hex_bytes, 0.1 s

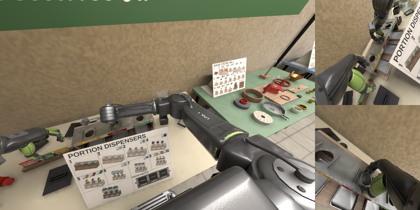R -253 526 371, -1 100 1, -37 -1 93, 39, tips 16 19 124, 24 73 125, 6 73 125, -11 43 56, -22 42 51. L -427 422 178, 0 100 0, -24 0 -97, 59, tips 15 -10 125, 24 -84 125, 6 -84 126, -10 -40 66, -22 -39 60. Base. Head -21 45. Camera 674, 0 71 71, 100 0 0

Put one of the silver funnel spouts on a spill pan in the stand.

8008008008008008009997ED6F283581689481B80788482980080080080080080080080080080080080062F800800800800800800800800800800800800800800800800800800800800
